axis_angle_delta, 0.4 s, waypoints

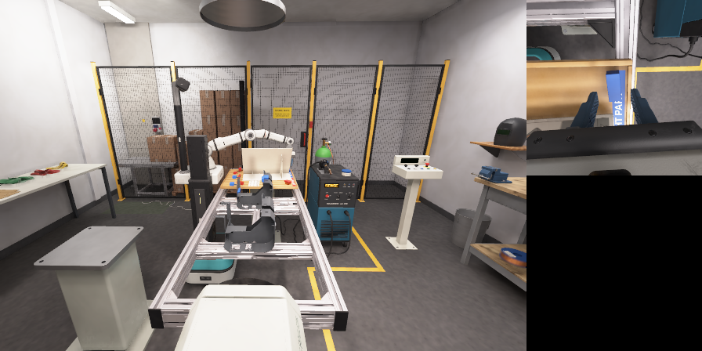R 234 -731 119, 0 -1 -100, 7 -100 1, 47. Base. Camera -1794 -531 638, 96 2 -30, 2 -100 0

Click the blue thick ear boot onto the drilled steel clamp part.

position: -0.1 0.0 -4.7; rotation: 0.07 -0.01 1.00 0.5
base: 0.0 0.0 0.0
